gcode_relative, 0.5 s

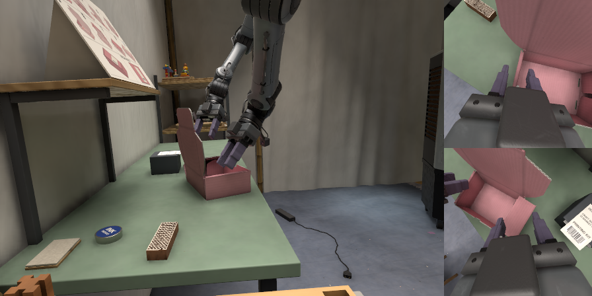R 331 -195 157, 38 50 -78, 80 -60 1, 60. L 288 45 100, 60 27 -75, 31 -95 -9, 40. Base. Camera 396 766 268, -13 -98 -17, -99 14 -6

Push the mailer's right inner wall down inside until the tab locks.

T2 G91 G1 X7.1 Y2.2 Z-36.0 A0.0 B0.0 C0.0 S30.1
